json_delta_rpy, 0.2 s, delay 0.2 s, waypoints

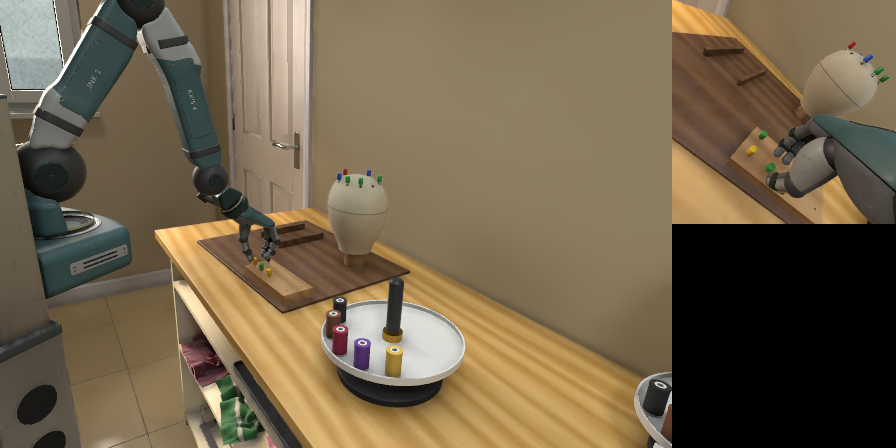R 421 -181 880, 0 0 -100, 88 -48 0, 23, tips 15 28 125, 24 66 125, 6 66 125. Camera -417 -800 1308, 85 42 -32, 45 -89 3

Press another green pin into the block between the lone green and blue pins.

{"arm": {"position": {"x": 4.8, "y": -3.0, "z": -22.4}, "rotation": {"roll": 0.1, "pitch": 0.1, "yaw": -0.8}, "grip": 0.08, "thumb": {"thumb_x": 0.1, "thumb_y": 8.7, "thumb_z": 0.0}, "index": {"index_x": 0.0, "index_y": -8.9, "index_z": 0.1}, "middle": {"middle_x": 0.0, "middle_y": -7.1, "middle_z": 0.1}}}
